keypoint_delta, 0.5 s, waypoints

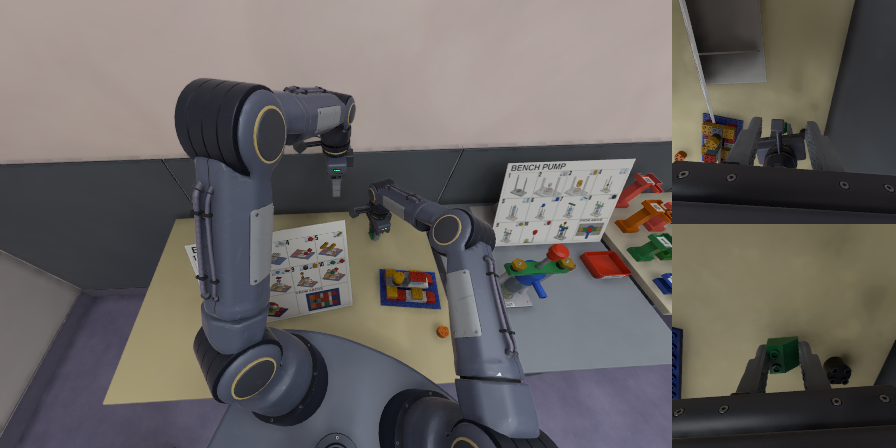R 140 783 532, 0 100 1, -29 -1 96, 31. L -1 519 516, 0 100 0, -7 0 100, 46. Base. Camera 827, 0 81 59, 100 0 0

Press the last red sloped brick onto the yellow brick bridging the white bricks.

R534444434474499507529500488 L389567494501500501501500501 B500500500
